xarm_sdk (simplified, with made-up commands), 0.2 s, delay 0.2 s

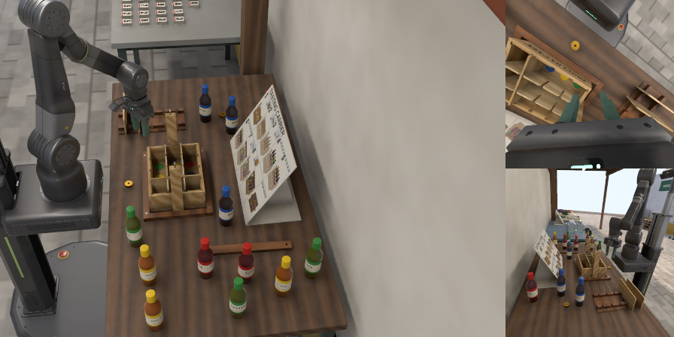R 320 156 177, 0 0 -100, -64 77 -1, 40. Base. Camera 438 -1366 1500, 13 69 -71, 99 -14 4
arm.set_servo_cartesian([319.8, 156.1, 176.7, -179.7, 0.0, -140.3])
arm.set_gripper_position(306)
base.move(0.0, 0.0, 0.0)

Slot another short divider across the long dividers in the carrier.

arm.set_servo_cartesian([299.0, 215.7, 189.8, -180.0, -0.2, -121.9])
base.move(0.1, 0.0, 0.0)
